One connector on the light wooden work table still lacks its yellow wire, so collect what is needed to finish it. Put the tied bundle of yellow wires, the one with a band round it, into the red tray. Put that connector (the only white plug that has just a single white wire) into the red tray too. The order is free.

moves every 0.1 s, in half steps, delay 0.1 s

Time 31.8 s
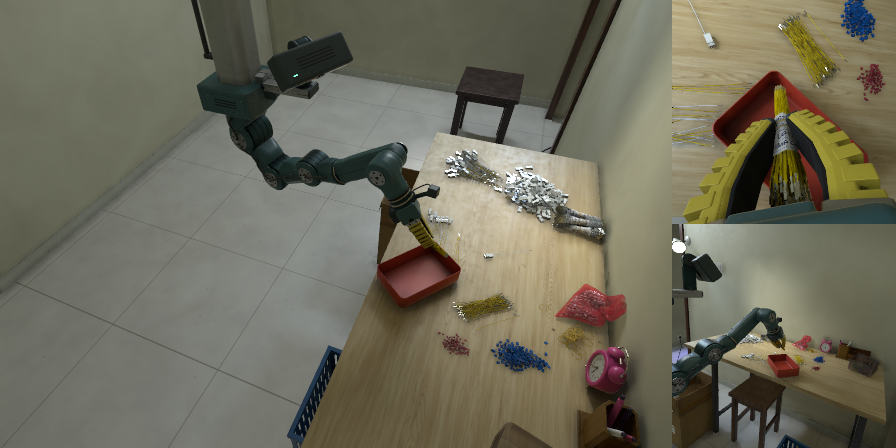C546 R557696426554579471490472405009e480685491

hold
hold
hold
hold
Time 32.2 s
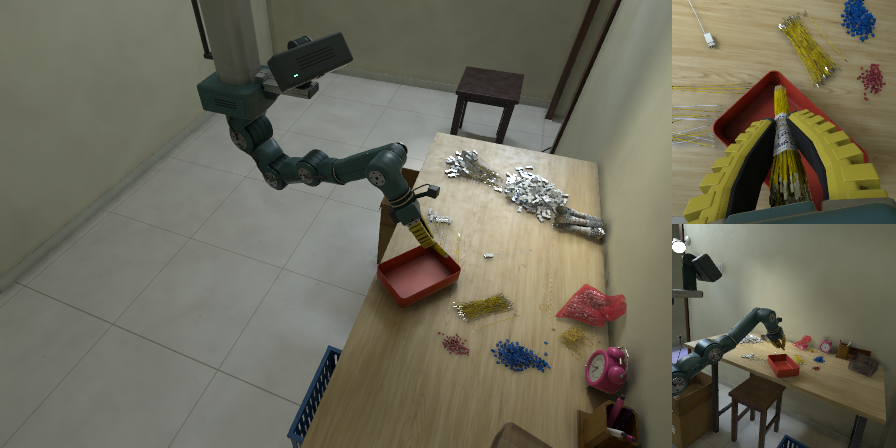C546 R557697426554579471490472405009e480685491

hold
hold
hold
hold
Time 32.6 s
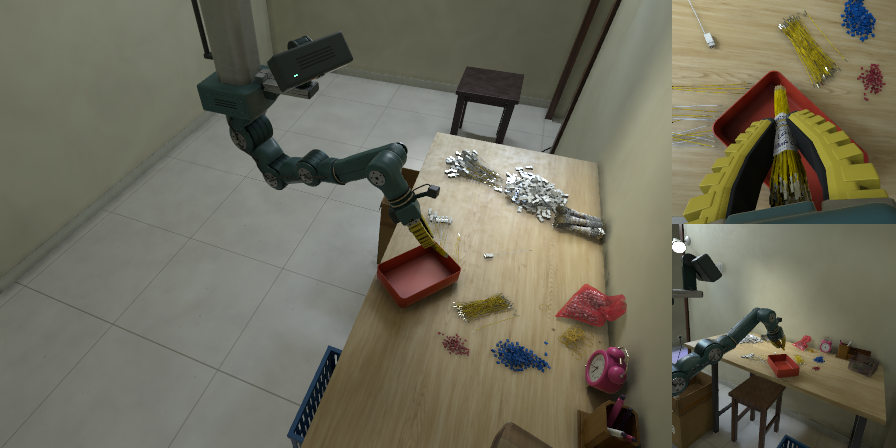C546 R557697426554579471490472405009e480685491

hold
hold
hold
hold
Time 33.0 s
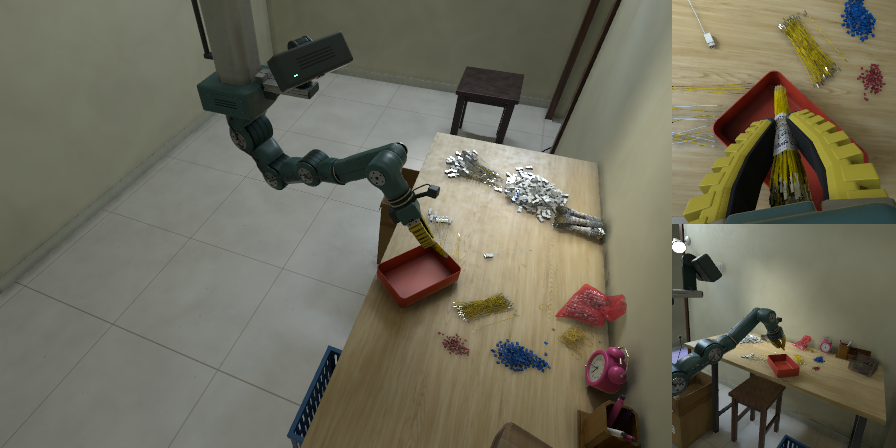C546 R557697426554579471490472405009e480685491

hold
hold
hold
hold
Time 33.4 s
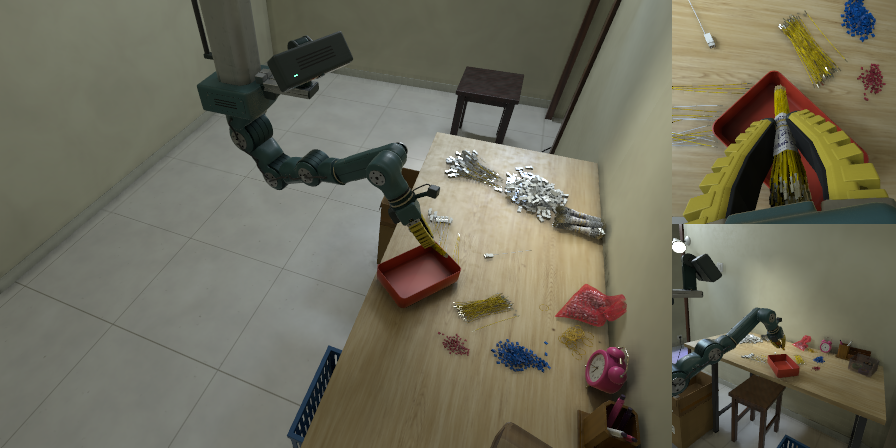C546 R557697426554579471490472405009e480685491

R504520497510492499500
R508542493521484496500
R509552489525480493500
R508548491525480493500
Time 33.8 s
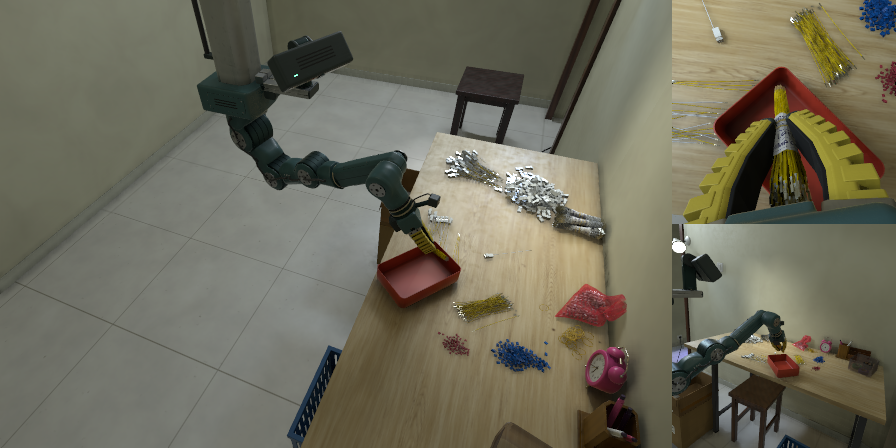C546 R558704424557581485498484401009e479684486

R506550494525480493500
R505548496524480495500e499500465
R501542498515486497500
R498534499507494499500
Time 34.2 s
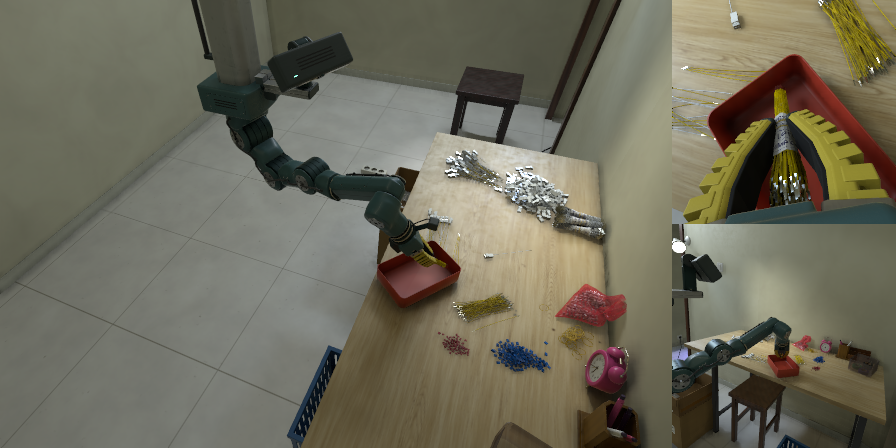C546 R559713424560579505510498401009e479684480

R495528502502498505500
R489526499499500513500
R489522499496500519500
R489524499497500521500
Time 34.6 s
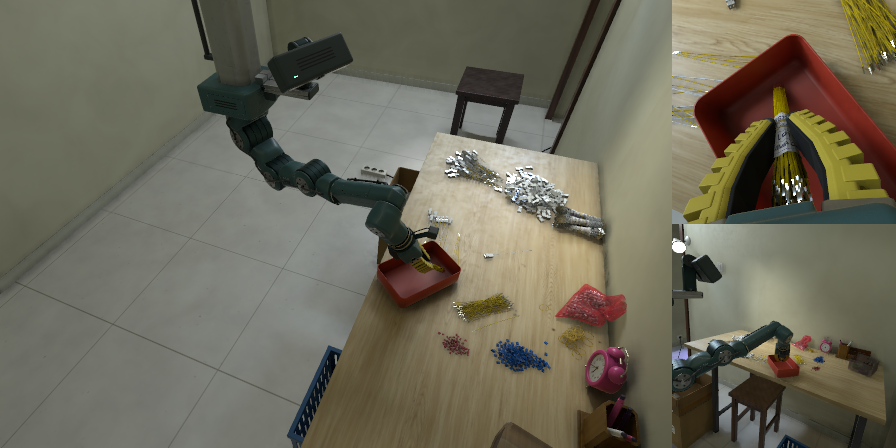C546 R557719423554584506512500401010e480684479

R488526500497500521500
R491528500497502521504
R493532501497502521500
R496530503498500520517
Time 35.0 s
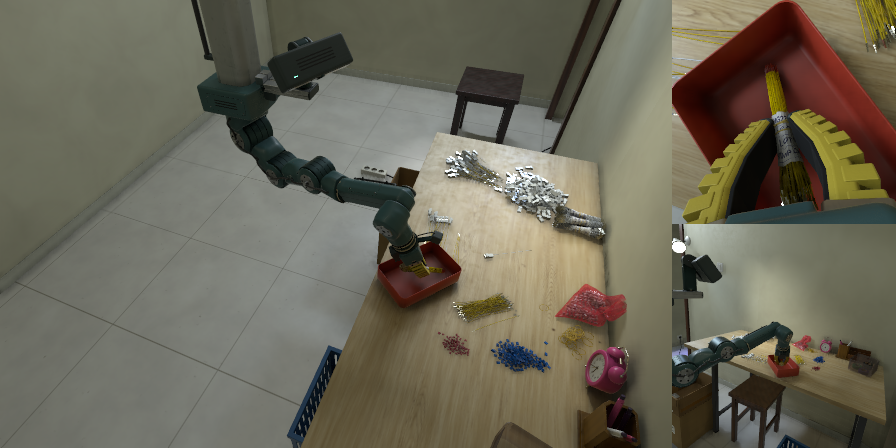C546 R555724423542591505511500401012e484681478

R497520501
hold
R498500499499500502500
hold
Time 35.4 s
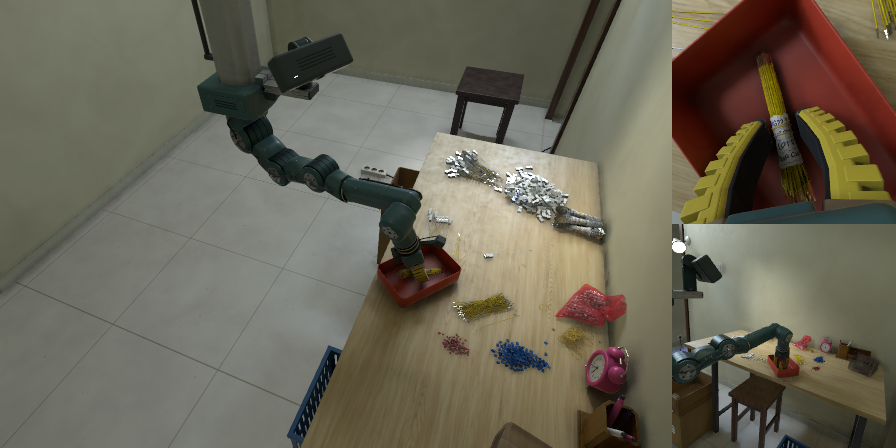C546 R555727423538593504512500401028e485680478

hold
hold
hold
hold
